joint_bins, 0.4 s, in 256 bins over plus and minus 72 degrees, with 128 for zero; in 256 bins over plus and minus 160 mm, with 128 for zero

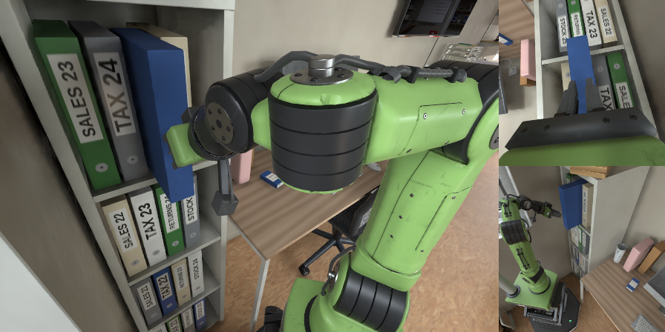R joints -73 -8 -39 105 74 33 10, 367 -83 502, 54 -55 -64, 71 70 0, 18. Torso joints 183. Camera 224 244 726, 8 -82 -57, -99 -15 8

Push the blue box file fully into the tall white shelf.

134 133 113 127 106 125 129 50 128
